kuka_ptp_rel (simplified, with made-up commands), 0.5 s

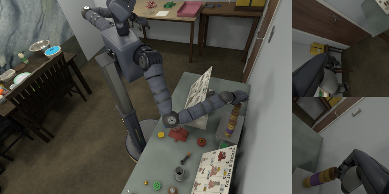R joints -22 45 32 100 62 -47 -36, 447 -561 1073, 30 -23 -93, 94 23 24, 0, tips 21 44 80, 17 49 125, 6 43 74, -10 40 67, -22 39 59. L joints 47 110 -52 138 67 -42 8, 395 404 1240, 23 35 -91, -85 53 -1, 32, tips 15 -15 124, 15 -79 126, 6 -43 74, -10 -41 66, -22 -39 59. Torso joints 909. Base. Camera -288 -876 1963, 26 62 -74, 83 -54 -15

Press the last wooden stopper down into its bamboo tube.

R: PTP_REL {A1 0.29, A2 -0.30, A3 -0.70, A4 -0.94, A5 0.17, A6 0.78, A7 -0.81}
L: PTP_REL {A1 0.02, A2 0.00, A3 0.07, A4 0.00, A5 0.08, A6 -0.07, A7 -0.03}
L: GRIP(31.4)
